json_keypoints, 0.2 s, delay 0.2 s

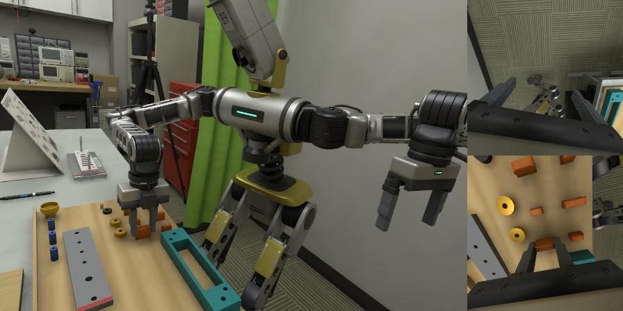R 415 -47 41, 1 0 -100, -97 26 -1, 35. L 170 450 206, 0 0 -100, 86 -51 0, 110. Base. Camera 743 481 441, -74 -60 -30, -65 75 11
{"right": {"points": [414.5, -47.2, 161.0, 441.9, -54.1, 41.2, 389.0, -40.1, 40.8]}, "left": {"points": [169.3, 450.1, 326.0, 225.7, 417.3, 206.2, 113.6, 483.2, 205.9]}, "base": [0.0, 0.0, 0.000]}

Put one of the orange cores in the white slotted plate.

{"right": {"points": [407.6, -98.5, 204.7, 429.7, -103.9, 84.9, 387.4, -92.7, 84.6]}, "left": {"points": [169.1, 450.2, 326.1, 225.5, 417.3, 206.2, 113.4, 483.2, 205.9]}, "base": [-0.1, 0.0, 0.000]}
